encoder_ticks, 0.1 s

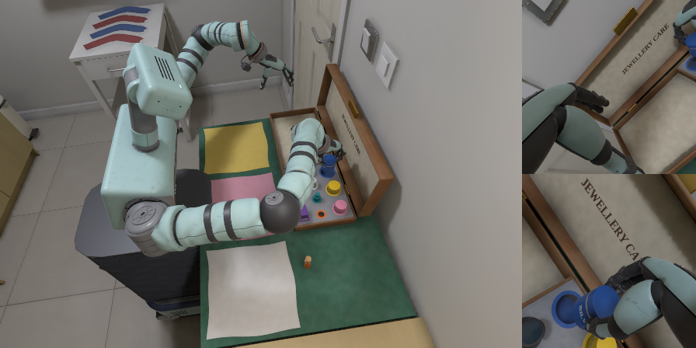R joints 116 39 -89 87 -130 73 -132, 629 17 110, 0 -1 -100, 97 24 0, 38, tips 13 15 105, 18 65 105, 3 65 105. L joints 93 88 -38 123 122 -113 96, 494 249 262, 0 0 -100, -100 0 0, 81, tips 13 10 103, 18 -89 104, 3 -90 105. Torso joints 128. Base. Camera 374 -582 883, 3 60 -80, 99 -13 -7
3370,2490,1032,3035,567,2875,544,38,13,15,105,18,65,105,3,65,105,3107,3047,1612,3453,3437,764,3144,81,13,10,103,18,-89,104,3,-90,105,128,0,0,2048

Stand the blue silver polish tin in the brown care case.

3348,2458,1028,3006,549,2847,557,23,14,28,102,17,56,104,3,59,104,3108,3046,1611,3453,3438,763,3146,81,13,10,103,18,-89,104,3,-90,105,128,0,0,2048
